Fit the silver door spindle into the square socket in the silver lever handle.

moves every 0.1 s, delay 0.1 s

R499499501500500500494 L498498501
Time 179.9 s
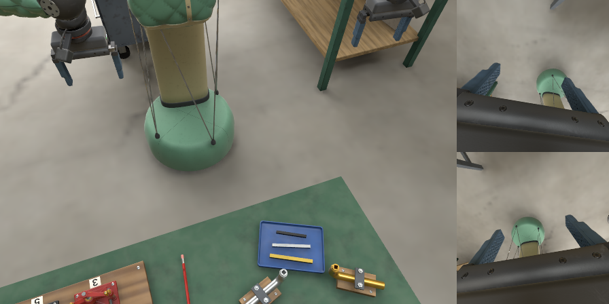C555 R420652407500600500402500479110e303615452 L599652442500600500402500479110e623576566

R504499498501503499500
R511500493502506498487 L499498501
R521502487503511497500
R530505482504515496494
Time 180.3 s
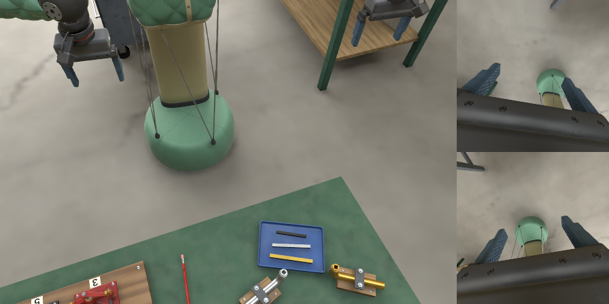C555 R423652404502600502401502485097e305615450 L599651442500600500402500479110e623576566

R535506478505517496500 L499499501
R537507476505518495494e535501477
R538507476505518495500
R538508476505518495494
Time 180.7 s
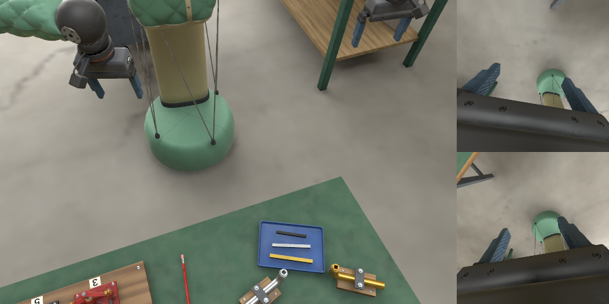C555 R438655395509599508401508510085e317615442 L599652442500600500402500480110e623576566

R538510475505518495500
R539511473505519494494
R540512473505518494500
R541513473505518495494e541509481
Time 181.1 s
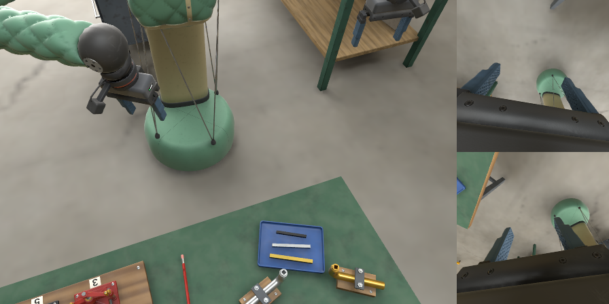C555 R455660384518597513408513537073e330617434 L599652442500600500402500479110e623576566

R542514472505518495500
R541514472504518495494
R541515471504518495500
R543516470505519495493
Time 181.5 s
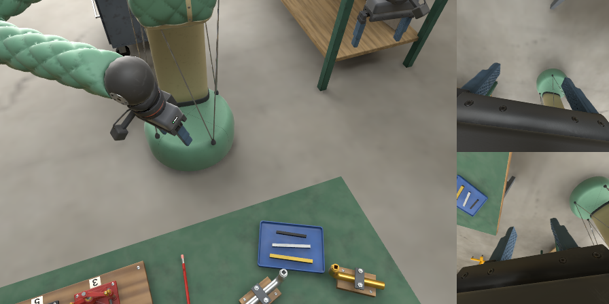C555 R473666371528595514421514560061e345621428 L599652442500600500402500479110e623576566

R543517470505518495500
R543519470504518495494e550517487
R541520471504518495500e548515490
R542520471504518494494
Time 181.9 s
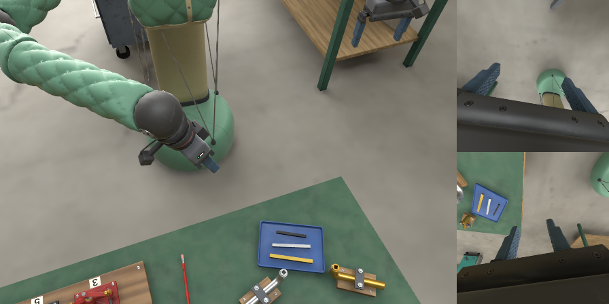C555 R491674359537592513440513579048e362626422 L599652442500600500402500480110e623576566

R542521471504518494500
R541522471504518495494
R541523472504518495500
R541525472504517495500
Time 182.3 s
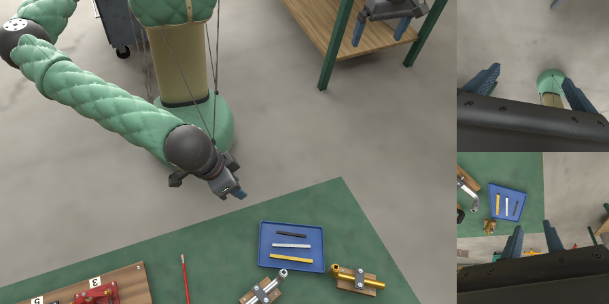C555 R507682348546588510460510591036e380633420 L599652442500600500402500479110e623576567

R540526473504517495500
R539528475504518495500
R535529477504517496500
R531529481504515496500
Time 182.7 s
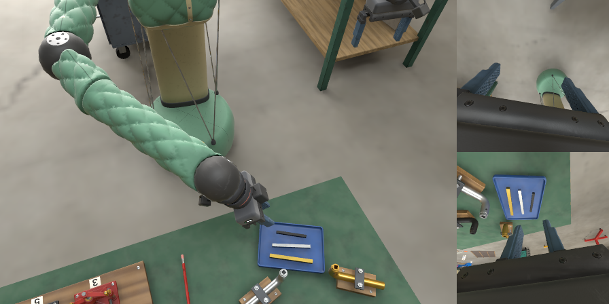C555 R526696335554584503488504599036e400642420 L599652442500600500402500479110e622576567

R525525486502512497500
R519522491501509497500
R512518495500505498500
R506513499500502499500
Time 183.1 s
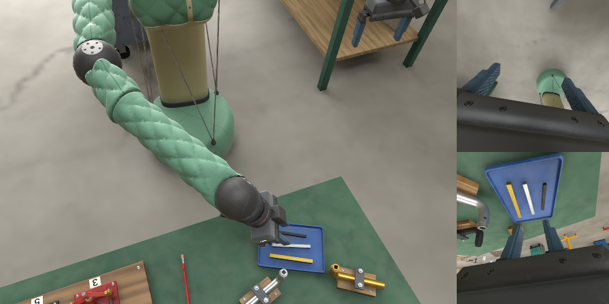C555 R537707329557582499503500600036e417649423 L599652442500600500402500480110e622576567

R502506501
R500502502
hold
hold
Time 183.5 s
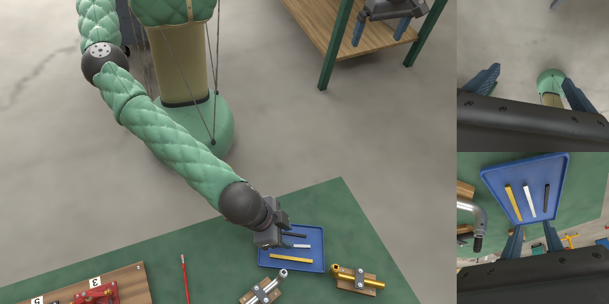C555 R538710328558582498504500600036e420652424 L599652442500600500402500479110e622576567

R499498502500500500488
R500504502
R503511503499500501500
R504518503
R505518503500501501500
